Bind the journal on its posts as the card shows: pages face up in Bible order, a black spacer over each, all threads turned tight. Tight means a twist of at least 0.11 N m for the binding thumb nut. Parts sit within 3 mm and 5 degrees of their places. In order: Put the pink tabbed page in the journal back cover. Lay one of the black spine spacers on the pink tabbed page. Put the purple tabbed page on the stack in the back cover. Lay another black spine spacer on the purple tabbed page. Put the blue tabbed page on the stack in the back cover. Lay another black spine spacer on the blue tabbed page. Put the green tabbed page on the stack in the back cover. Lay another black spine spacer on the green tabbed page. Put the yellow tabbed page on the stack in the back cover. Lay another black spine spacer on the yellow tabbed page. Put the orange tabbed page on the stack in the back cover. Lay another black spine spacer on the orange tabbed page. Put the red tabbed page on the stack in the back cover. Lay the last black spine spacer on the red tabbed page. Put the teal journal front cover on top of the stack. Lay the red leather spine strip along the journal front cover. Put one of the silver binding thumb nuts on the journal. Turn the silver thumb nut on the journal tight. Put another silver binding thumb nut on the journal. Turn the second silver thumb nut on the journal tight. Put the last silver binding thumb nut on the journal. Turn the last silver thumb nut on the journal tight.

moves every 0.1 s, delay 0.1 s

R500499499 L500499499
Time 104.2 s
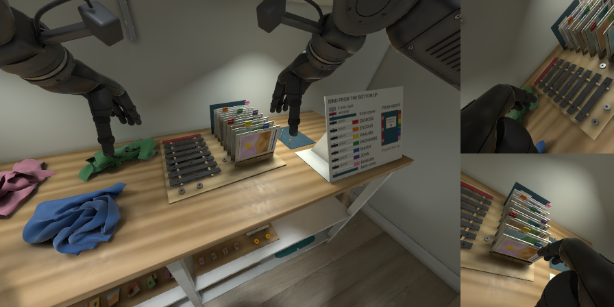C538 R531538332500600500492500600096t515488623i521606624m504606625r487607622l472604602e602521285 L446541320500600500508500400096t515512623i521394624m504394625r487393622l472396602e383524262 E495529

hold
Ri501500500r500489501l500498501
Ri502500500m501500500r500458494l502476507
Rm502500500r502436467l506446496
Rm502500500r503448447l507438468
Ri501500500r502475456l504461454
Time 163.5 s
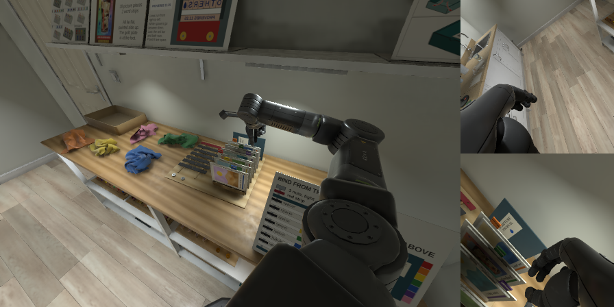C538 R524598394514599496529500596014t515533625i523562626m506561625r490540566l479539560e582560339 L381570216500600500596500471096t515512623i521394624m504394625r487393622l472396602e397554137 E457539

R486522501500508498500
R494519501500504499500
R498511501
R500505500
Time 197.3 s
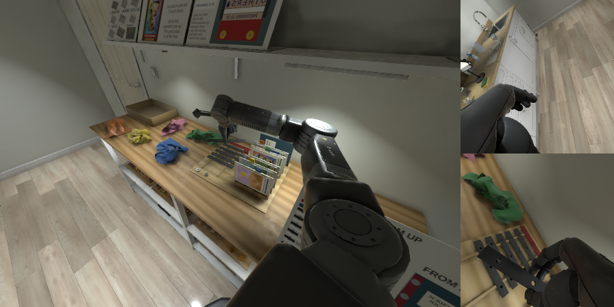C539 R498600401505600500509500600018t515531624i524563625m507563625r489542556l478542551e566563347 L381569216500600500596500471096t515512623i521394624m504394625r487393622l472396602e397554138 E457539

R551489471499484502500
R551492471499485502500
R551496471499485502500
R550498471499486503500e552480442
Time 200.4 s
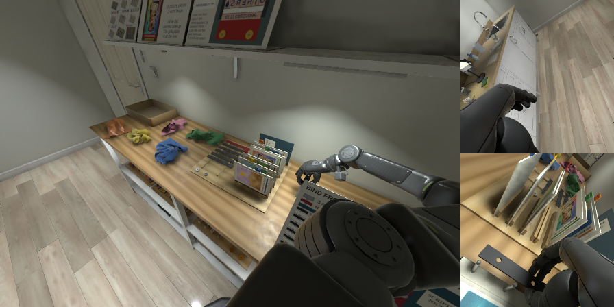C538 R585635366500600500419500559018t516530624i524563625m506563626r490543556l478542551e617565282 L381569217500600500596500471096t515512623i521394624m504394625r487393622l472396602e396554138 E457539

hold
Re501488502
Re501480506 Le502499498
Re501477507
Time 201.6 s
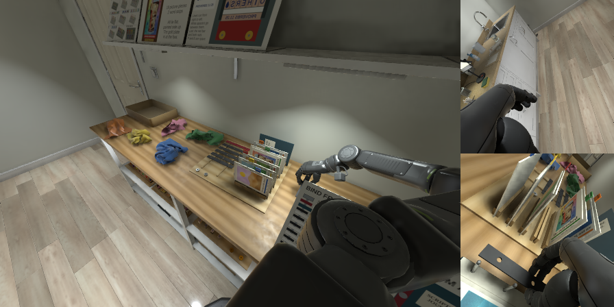C538 R585636366500600500419500559018t515530624i524563625m506563626r490543556l478542551e617556285 L381569217500600500596500471096t515512623i521394624m504394625r487393622l472396602e396554138 E457539

R498501493
R498502489501499500500
R498502487
R497501489
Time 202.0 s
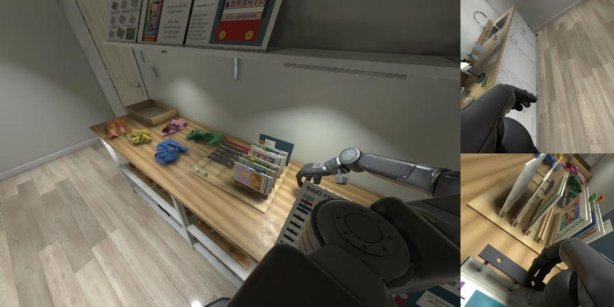C538 R584637362500600501419500558018t515530624i524563625m506563626r490543556l478542551e618556282 L381569217500600500596500471096t515512623i521394624m504394625r487393622l472396602e396554138 E457539

R498500493
R498500497500499500500
R499500499
R499501500
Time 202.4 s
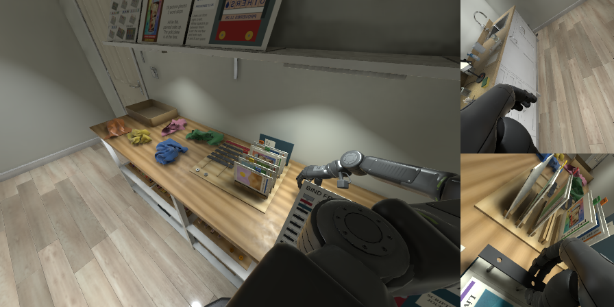C538 R584637360500600501418500558018t515530624i524563625m506563626r490543556l478542551e618556280 L381569217500600500596500471096t515512623i521394624m504394625r487393622l472396602e396554138 E457539

R500501500
R500502501
R499502500
R498502500
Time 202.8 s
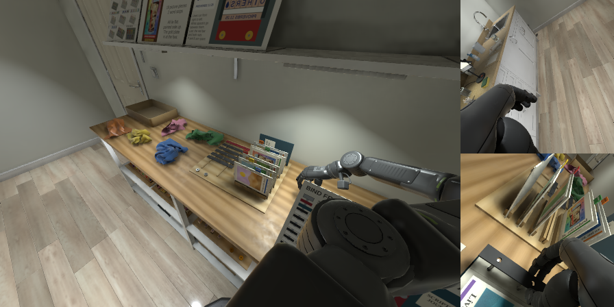C538 R584638360500600501418500558018t515530624i524563625m506563626r490543556l478542551e618556280 L381569217500600500596500471096t515512623i521394624m504394625r487393622l472396602e396554138 E457539

R499502500
R499502501
R499502501
Re500498500
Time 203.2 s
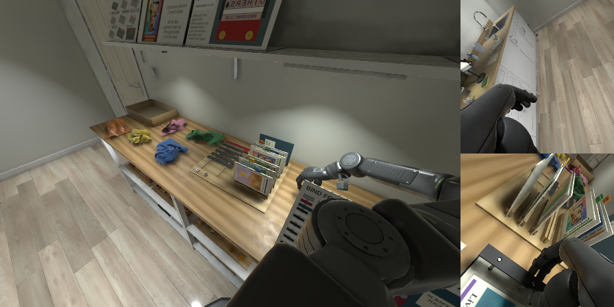C538 R584639360500600501418500558018t515530624i524563625m506563626r490543556l478542551e618557280 L381569217500600500596500471096t515512623i521394624m504394625r487393622l472396602e396554138 E457539

hold
hold
hold
R499500500
R500501501
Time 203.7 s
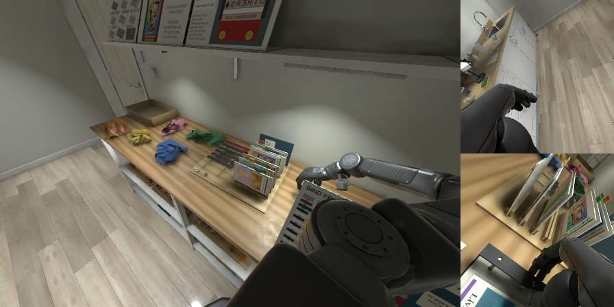C538 R584639360500600501418500558018t515530624i524563625m506563626r490543556l478542551e618557281 L381569217500600500596500471096t515512623i521394624m504394625r487393622l472396602e396554138 E457539

hold
R498500501
hold
hold
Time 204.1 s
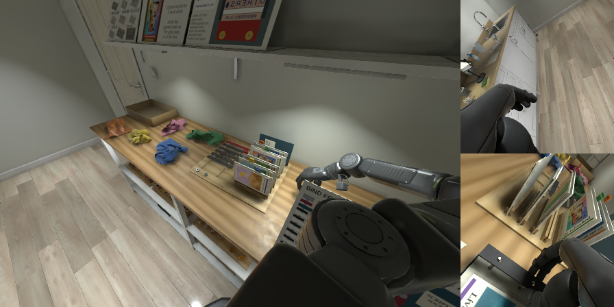C538 R584640360500600501418499558018t515530624i524563625m506563626r490543556l478542551e618557281 L381569217500600500596500471096t515512623i521394624m504394625r487393622l472396602e396554138 E457539

R499500499
hold
hold
R500500501
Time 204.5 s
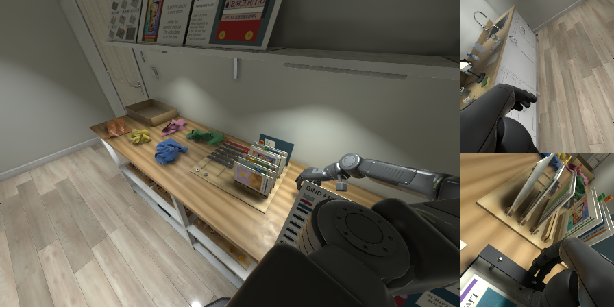C538 R584640360500600501418500558018t515530624i524563625m506563626r490543556l478542551e618557281 L381569217500600500596500471096t515512623i521394624m504394625r487393622l472396602e396554138 E457539

hold
R500501501
R499500501
R498500501
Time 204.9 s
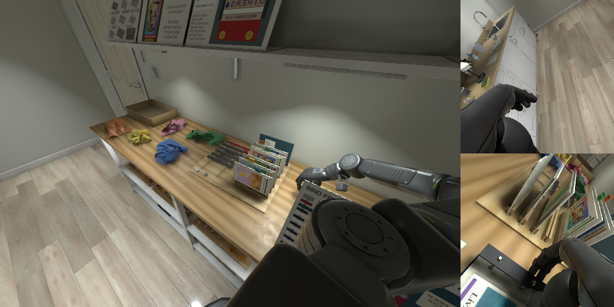C538 R584640360500600501418499558018t515530624i524563625m506563626r490543556l478542551e618557281 L381569217500600500596500471096t515512623i521394624m504394625r487393622l472396602e396554138 E457539

hold
R498501499
R499500499
R500500499
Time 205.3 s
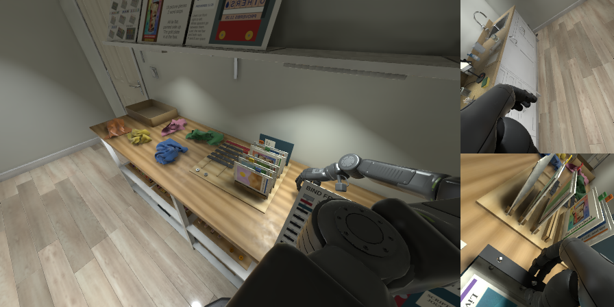C538 R584641360500600501418500558018t515530624i524563625m506563626r490543556l478542551e618557281 L381569217500600500596500471096t515512623i521394624m504394625r487393622l472396602e396554138 E457539

R500501500
R499503501
R499507501
R499511501
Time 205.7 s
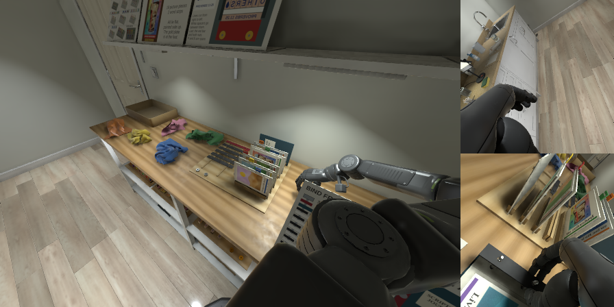C538 R584642360500600501418500558018t515530624i524563625m506563626r490543556l478542551e618558282 L381569217500600500596500471096t515512623i521394624m504394625r487393622l472396602e396554138 E457539

R499512501t500510497m500494497
R499510501t500508498i499496499m500495498
Rt500503499i500499499m500499499
R499502500t501500500i500501500m500501500
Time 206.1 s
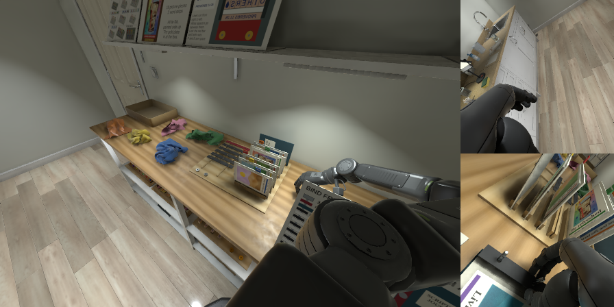C538 R584646360500600501418500558018t515530624i523563625m506563625r490543556l478542551e618560283 L381569217500600500596500471096t515512623i521394624m504394625r487393622l472396602e396554138 E457539

R499500500t500499500i500502500m500502500
Rt500498500i500502500m500502500
Rt500498500i500503500m500503500
Rt500496500i500504500m500504500
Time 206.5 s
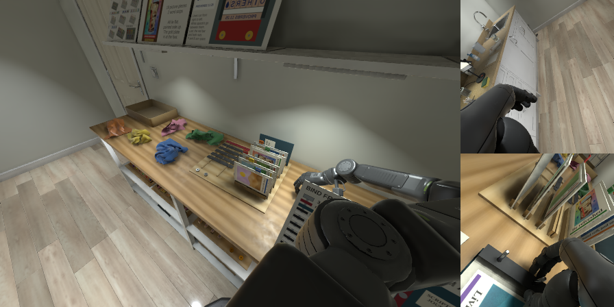C538 R584647360500600501418500558022t515528625i524565625m506565626r490543556l478542551e618560283 L381569217500600500596500471096t515512623i521394624m504394625r487393622l472396602e396554138 E457539

Ri500502500m500504500r500498503l500499503
Ri500501500r500497504
Rm500501500r500498506l501498506
Rl501499504
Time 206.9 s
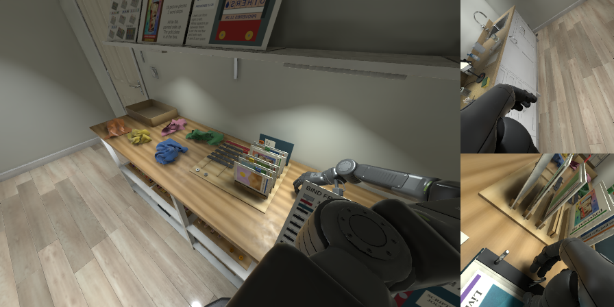C538 R584647360500600501418500558029t515525625i524568625m506569626r490541559l478541553e618560283 L381569217500600500596500471096t515512623i521394624m504394625r487393622l472396602e396554138 E457539

Rl500500503
Rr500500502l500500502
Rr500500502
hold
Rr500500502l501500501
R499496500
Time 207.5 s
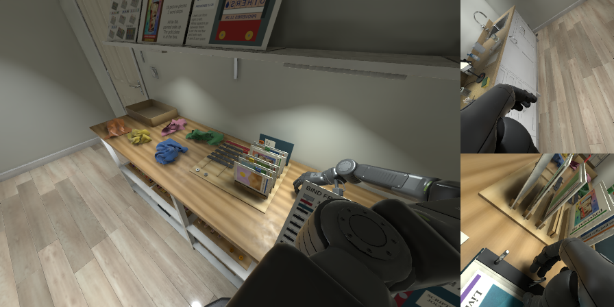C538 R584647360500600501418500558029t515525625i524568625m506569626r490540564l478540558e618560283 L381569217500600500596500471096t515512623i521394624m504394625r487393622l472396602e396554138 E457539

R499489500r500500502l501500501
R499480500t500506500i500497501m500494500l500499501
R499469501
R498460503501503500500i500496500m500494500
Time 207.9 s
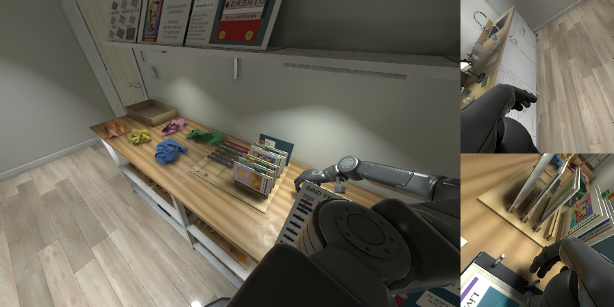C538 R584641360500600501418500558025t515527625i524567626m506567626r490540566l479539559e618558282 L381569217500600500596500471096t515512623i521394624m504394625r487393622l472396602e396554138 E457539

R496453506502506500500m500499499
R493455510502511500500t500507498i500495499m500496499r500500499l501500499
R490462515503515499500t500502500i500499500m500499500r501500500l501500500
R487469517504518499500t500507498i499496499m500496499r500500498l500501499e494462504
